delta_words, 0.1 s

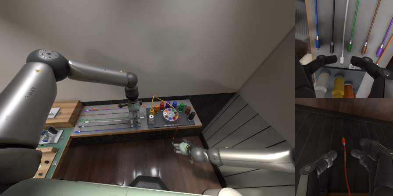R 245 795 275, -12 85 52, -95 7 -32, 29, tips 0 -24 145, 23 42 147, 0 23 147, -23 41 147. L -89 604 415, 0 100 0, -15 0 99, 25, tips 0 22 129, 23 -103 129, 0 -20 131, -23 -102 129. Base. Camera 1513, 0 72 69, 100 0 0

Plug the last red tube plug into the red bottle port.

R left 10 down 16 away 24 ccw 1 tipright 1 open 1t500500501i500500500m500500500r500500500 L away 1 tipaway 0 open 1t500500500i500500500m500500500r500500500 B500500500
